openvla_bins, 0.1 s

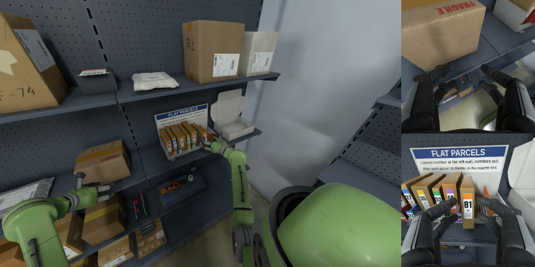R 42 35 820, -52 -32 79, 85 -31 43, 40, tips 18 -28 147, 18 28 146, -18 28 147, -18 -28 147. L -419 239 580, 0 12 99, 100 0 0, 45, tips 18 31 146, 18 -30 147, -18 -31 146, -18 31 146. Base. Head -29 35. Camera 1653, 0 -82 -58

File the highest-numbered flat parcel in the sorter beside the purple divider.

132 127 129 135 127 133 82 128 128 128 128 128 128 128 128 128 128 128 128 128 128 128 128 128 128 91 128 128 128 128 128 128 128 128 128 128 128 128 128 128 128 128 128
